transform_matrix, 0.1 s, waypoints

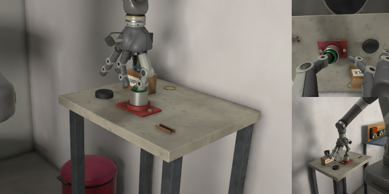R 530 16 873, -1 0 -100, -9 100 0, 48, tips 0 -38 176, 30 122 160, 0 33 178, -30 124 157. Base. Camera -20 -857 1187, 54 78 -33, 83 -55 4
matrix: -0.996 -0.089 -0.006 0.530 -0.089 0.996 -0.003 0.016 0.006 -0.003 -1.000 0.873; gripper: 0.048; thumb: 0.000 -0.038 0.176; index: 0.030 0.122 0.160; middle: 0.000 0.033 0.178; ring: -0.030 0.124 0.157
base: 0.000 0.000 0.000

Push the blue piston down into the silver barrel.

matrix: -0.997 -0.079 -0.003 0.529 -0.079 0.997 0.004 0.018 0.002 0.004 -1.000 0.881; gripper: 0.047; thumb: 0.000 -0.035 0.176; index: 0.030 0.124 0.157
base: 0.001 0.000 0.000
